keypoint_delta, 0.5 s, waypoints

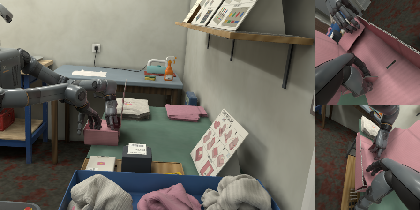R -302 554 1519, -1 100 -4, 45 4 89, 89, tips 16 -7 124, 28 100 125, 6 98 125, -17 100 121. L -209 601 1753, 21 96 19, -8 -17 98, 28, tips 15 -31 123, 23 -44 116, 6 -107 123, -13 -45 108. Base. Camera 626, 2 26 97, 100 -8 0

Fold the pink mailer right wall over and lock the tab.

R533512485539500483461501515t500500500i500500500m500501499r500497501 L503514502494502488491498518t501486496i499505497m500494499r500505498 B500500500
